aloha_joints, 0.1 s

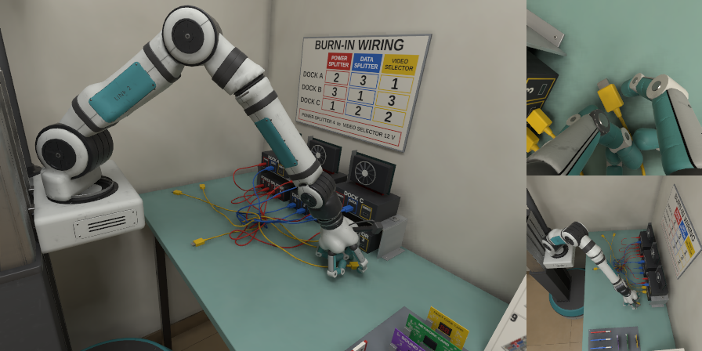R joints 37 42 101 -138 -10 -53, 608 -374 815, 46 -20 -87, -79 35 -50, 39, tips 0 28 100, 25 -8 147, 16 22 108, -16 22 108, -25 -8 146. Torso joints 633. Base. Camera 16 -758 1305, 56 75 -36, 81 -58 6
[0.641, 0.740, 1.762, -2.413, -0.166, -0.916, 0.25, 0.000, 0.028, 0.100, 0.025, -0.008, 0.147, 0.016, 0.022, 0.108, -0.016, 0.022, 0.108, -0.025, -0.008, 0.146, 0.633, 0.000, 0.000, 0.000]

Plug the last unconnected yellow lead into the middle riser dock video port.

[0.642, 0.738, 1.766, -2.404, -0.166, -0.926, 0.24, 0.000, 0.028, 0.100, 0.025, -0.008, 0.147, 0.016, 0.022, 0.108, -0.016, 0.022, 0.108, -0.026, -0.008, 0.146, 0.633, 0.000, 0.000, 0.000]
